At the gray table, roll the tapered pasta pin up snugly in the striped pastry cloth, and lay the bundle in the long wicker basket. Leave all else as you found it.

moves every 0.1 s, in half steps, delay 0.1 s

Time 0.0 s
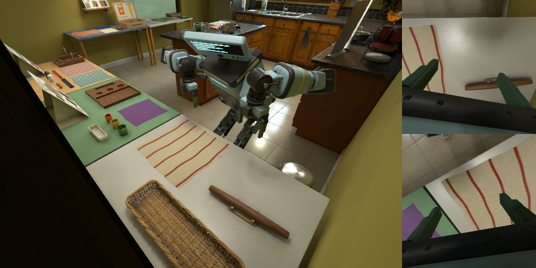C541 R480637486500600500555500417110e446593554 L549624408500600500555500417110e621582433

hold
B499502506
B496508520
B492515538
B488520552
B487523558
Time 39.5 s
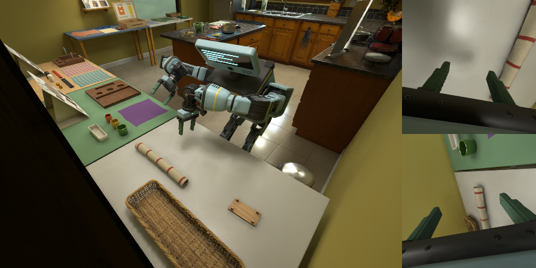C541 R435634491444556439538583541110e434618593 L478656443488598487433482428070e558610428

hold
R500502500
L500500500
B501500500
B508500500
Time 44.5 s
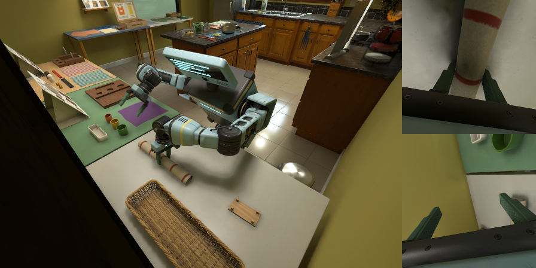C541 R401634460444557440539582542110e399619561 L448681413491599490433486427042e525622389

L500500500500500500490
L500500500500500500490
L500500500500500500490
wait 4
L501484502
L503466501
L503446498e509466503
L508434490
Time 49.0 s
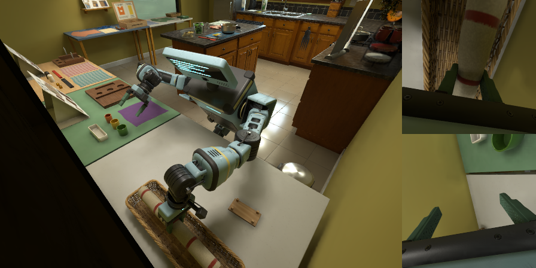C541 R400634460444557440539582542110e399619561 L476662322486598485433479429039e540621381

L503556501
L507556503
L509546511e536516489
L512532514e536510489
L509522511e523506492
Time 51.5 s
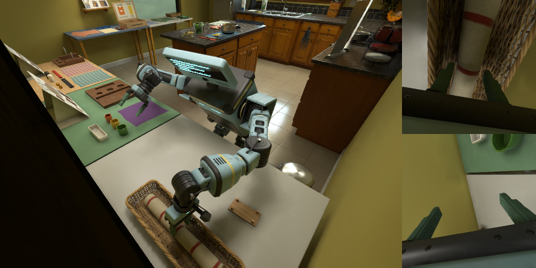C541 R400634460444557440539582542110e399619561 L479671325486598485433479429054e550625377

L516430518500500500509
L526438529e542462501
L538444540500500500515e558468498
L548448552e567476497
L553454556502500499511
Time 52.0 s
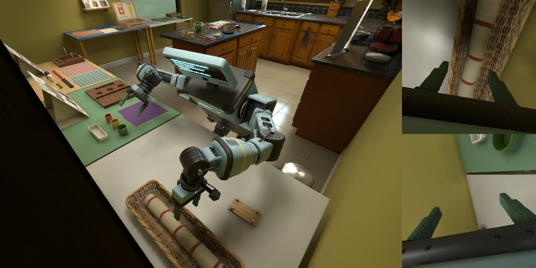C541 R400634460444557440539582542110e399619561 L486653333485598484433479429075e559616377

L554456558
L549458554500500500505
L540466543
L528478527
L513490513
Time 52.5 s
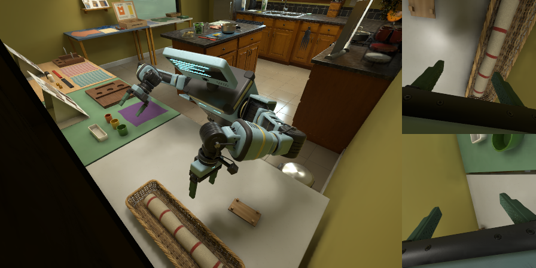C541 R401634460444557440539582542110e399619561 L499642347485598484433478429091e576613377

hold
hold
hold
hold
hold
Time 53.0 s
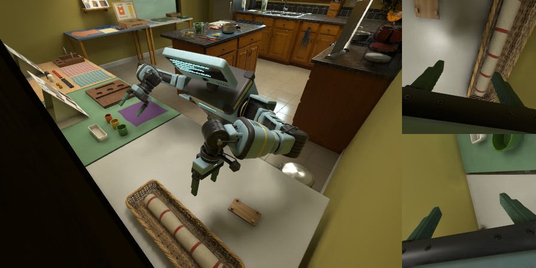C541 R400634460444557440539582542110e399619561 L500641348486598484433479429091e578613377

hold
hold
hold
hold
hold
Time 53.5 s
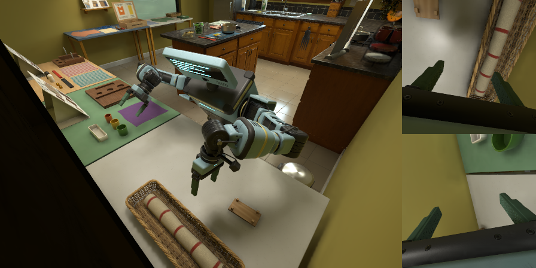C541 R400634460444557440539582542110e399619561 L500641348486598485433479429091e578613377

done
